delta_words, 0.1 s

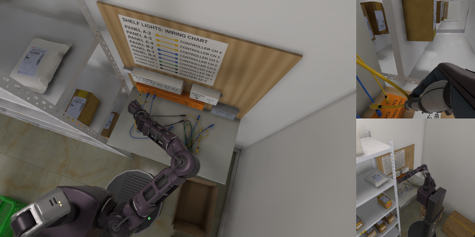R -195 907 384, 21 70 68, -96 0 29, 0, tips 13 34 106, 15 45 106, 5 37 57, -8 35 51, -18 34 46. Base. Camera 1977, 1 94 33, 100 -1 0

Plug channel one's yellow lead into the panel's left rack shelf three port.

R right 20 up 30 near 9 cw 4t500511497i501491496m500500500l500500500 B500500500
